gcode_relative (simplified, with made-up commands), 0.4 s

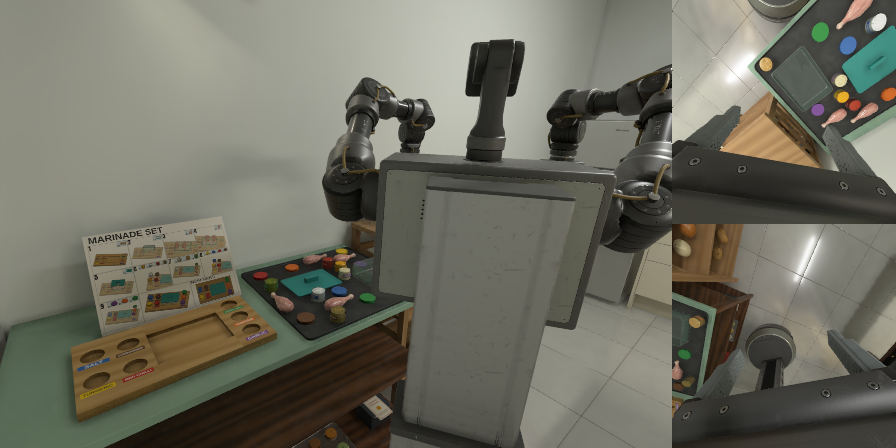R 563 -279 1177, 0 0 -100, 0 -100 0, 110. L 615 182 1155, 0 0 -100, 0 100 0, 110. Base. Camera -629 77 1402, 91 27 -30, 29 -96 3

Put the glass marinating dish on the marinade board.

M100 (base) 80.7 2.3 3.4
